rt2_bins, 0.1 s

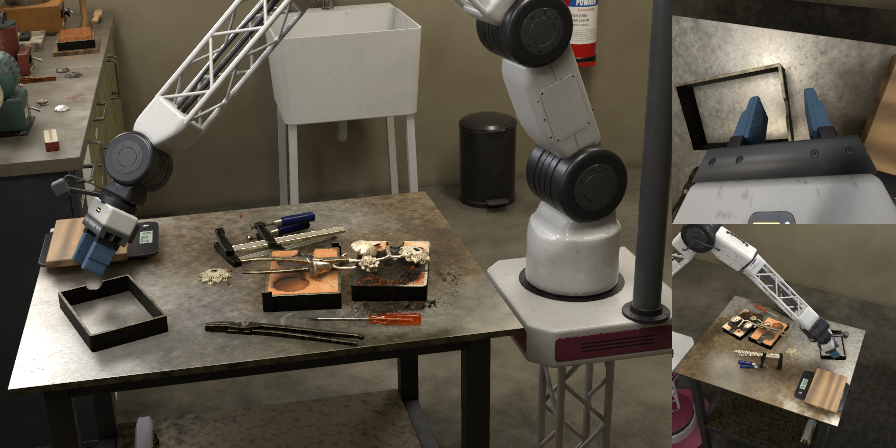R 961 192 68, 53 27 -80, 35 -93 -8, 47. Camera 768 1830 752, -13 -92 -37, -99 16 -5

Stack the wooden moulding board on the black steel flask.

0 129 118 137 140 135 130 118
